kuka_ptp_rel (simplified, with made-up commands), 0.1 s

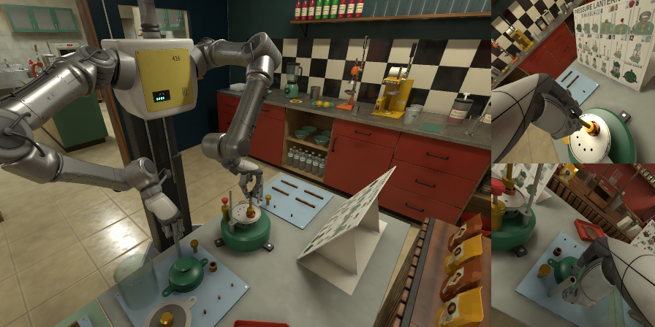R joints 59 62 -126 129 -13 -69 128, 423 -243 121, 1 0 -100, 100 0 1, 15, tips 15 28 134, 17 73 135, 7 47 80, -11 43 71. L joints 99 9 -118 75 -85 81 -23, 548 0 212, 0 0 -100, -25 -97 0, 6, tips 17 -39 134, 26 -60 135, 7 -64 135, -11 -47 60. Torso joints 894. Base. Camera 980 -506 700, -59 65 -48, 74 67 0

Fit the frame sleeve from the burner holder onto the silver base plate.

R: GRIP(15.1)
L: PTP_REL {A1 -0.15, A2 -0.01, A3 0.07, A4 -0.35, A5 0.47, A6 0.36, A7 0.44}
L: GRIP(0.0)
L: SET_thumb({thumb_x 1.0, thumb_y 4.0, thumb_z 1.5})
L: SET_index({index_x 0.5, index_y -2.7, index_z 0.6})
L: SET_middle({middle_x 0.6, middle_y -3.6, middle_z 1.0})
